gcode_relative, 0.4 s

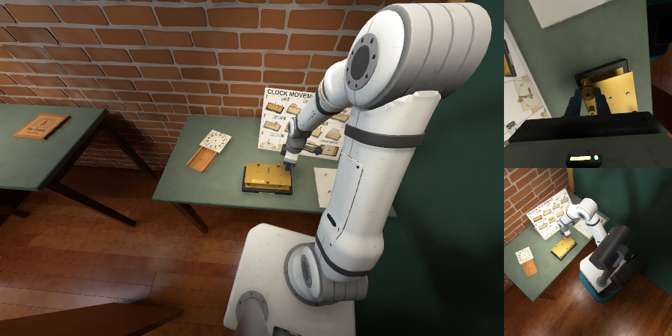R 445 126 89, 0 0 -100, -100 4 0, 24. Base. Camera -9 169 708, 53 15 -83, 27 -96 0

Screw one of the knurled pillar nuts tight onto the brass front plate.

G91 G1 X0.3 Y0.1 Z-0.2 A-0.1 B-0.2 C-48.9 S0.0
